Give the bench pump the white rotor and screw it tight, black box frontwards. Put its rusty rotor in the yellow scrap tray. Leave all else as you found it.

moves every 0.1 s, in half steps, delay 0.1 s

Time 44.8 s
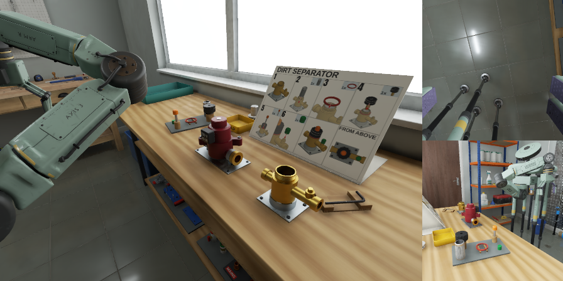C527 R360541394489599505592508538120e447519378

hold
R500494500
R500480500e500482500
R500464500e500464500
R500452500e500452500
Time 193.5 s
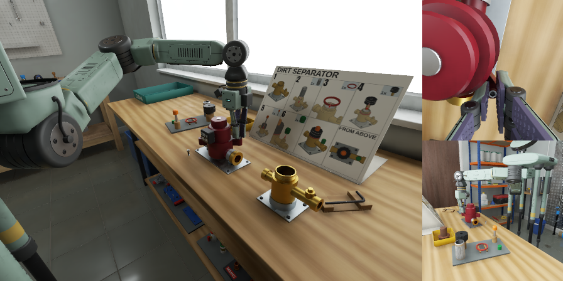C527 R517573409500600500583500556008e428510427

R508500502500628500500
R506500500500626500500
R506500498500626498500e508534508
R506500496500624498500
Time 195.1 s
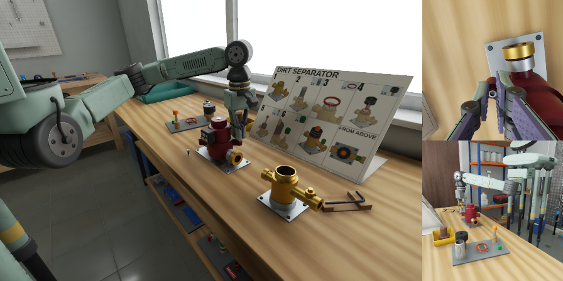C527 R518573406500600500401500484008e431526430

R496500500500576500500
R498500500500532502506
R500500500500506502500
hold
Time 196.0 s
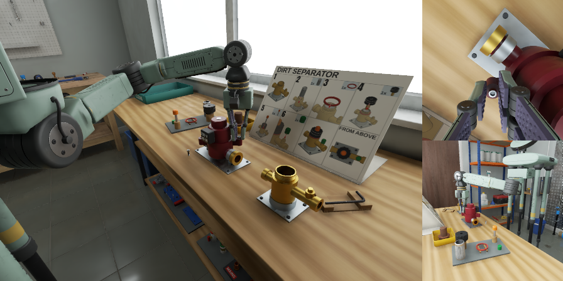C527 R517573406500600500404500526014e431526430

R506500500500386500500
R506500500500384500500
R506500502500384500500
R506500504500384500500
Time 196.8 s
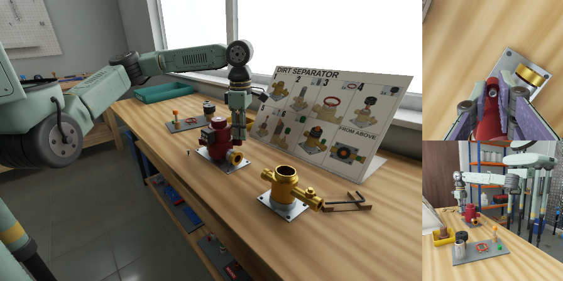C527 R519573407500600500478500402014e431517428

R498500506500382500500e494480496
R498500506500384500500
R498500506500382500500
R496498506500382500500
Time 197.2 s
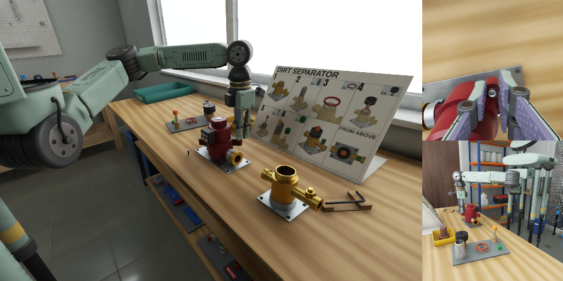C527 R519573408500600500557500418014e430513427

R494498504500384500500
R494500504500392500493e494488498
R496500502500432500500
R498502500500470500500
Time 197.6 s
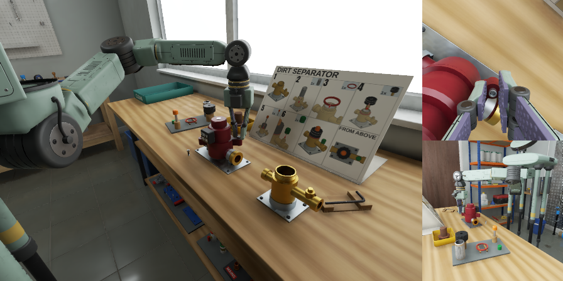C527 R518573409500600500598500481014e429509426

R500500500
hold
hold
R500500500500508500500
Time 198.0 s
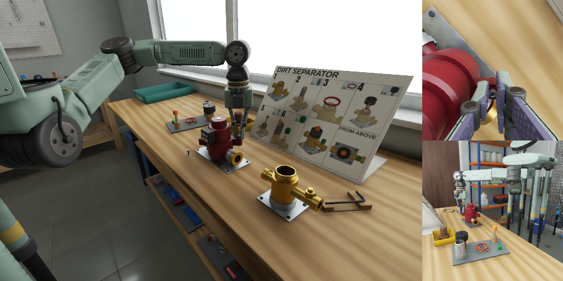C527 R518573409500600500599500487008e429509426

R502500498500546500500
R504500498500588500500
R504500496500612500500
R504500496500616500500
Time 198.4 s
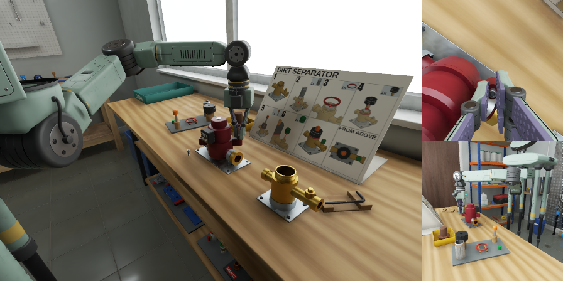C527 R518573409500600500586500449008e430513427

R504500494500618500500e512532507
R502500494500618500500
R500500494500616500500
R498500494500616500500
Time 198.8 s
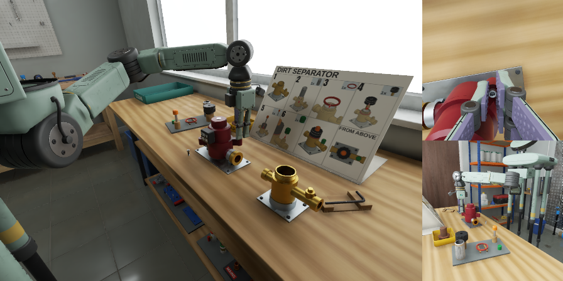C527 R519573408500600500520500402008e431518428

R498500494500616500500
R496500494500616500500
R496500496500614500500
R494500496500616502500
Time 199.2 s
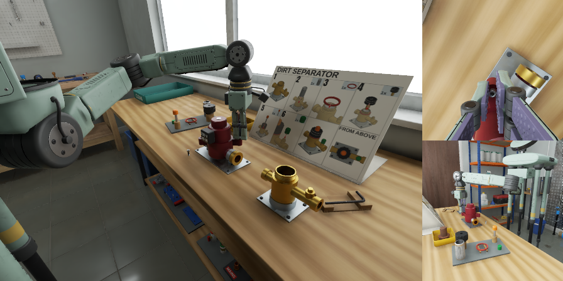C527 R519573407500600501442501419008e431522429

R494500498500614502500
R494500500500614500500
R494500500498616500500
R494500502500610500500
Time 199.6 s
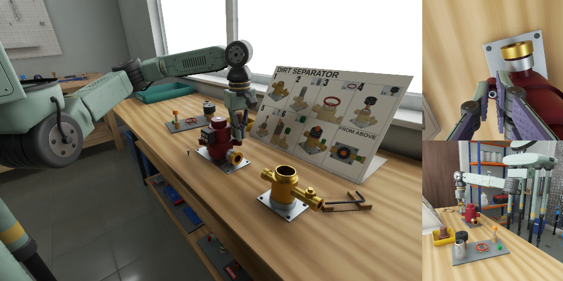C527 R518573406501600500401501487008e431526430

R496500502500570500500
R498500502500530500506
hold
R500500500
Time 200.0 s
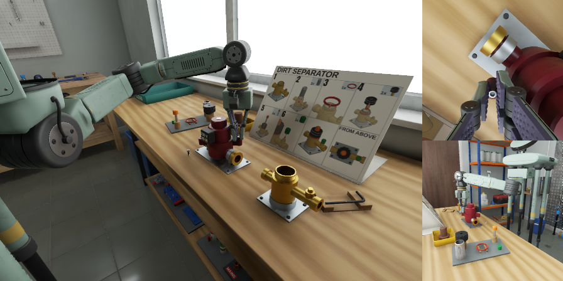C527 R517573406500600500404500529011e431527430

hold
hold
hold
R500458500e500456492
